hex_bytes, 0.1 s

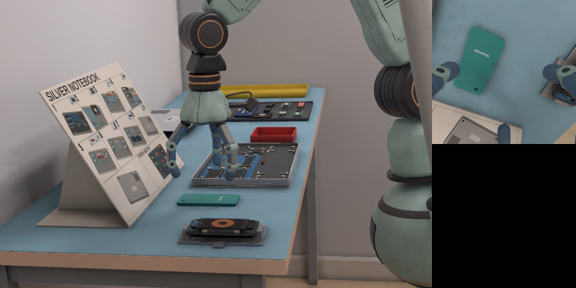R -35 350 1209, -3 100 -1, -28 -2 -96, 105, tips 0 -64 147, 50 29 146, -51 29 147. Base. Camera 435, -1 24 97, 100 5 0

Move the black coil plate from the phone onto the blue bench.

8318647EE8007E38646548008228007D67E98018267E9801800800800
